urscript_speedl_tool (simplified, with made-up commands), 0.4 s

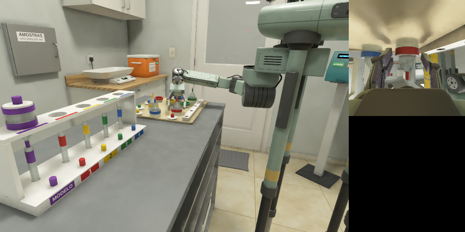R 17 294 1043, -2 57 -82, 100 -1 -3, 70. Base. Camera 343, 1 32 95, 100 -2 0

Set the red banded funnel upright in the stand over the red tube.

speedl(in_tool([0.012, 0.001, 0.023, 0.00, 0.00, 0.00]), a=5)
rq_move(107)
set_base([0.000, 0.000, 0.000])
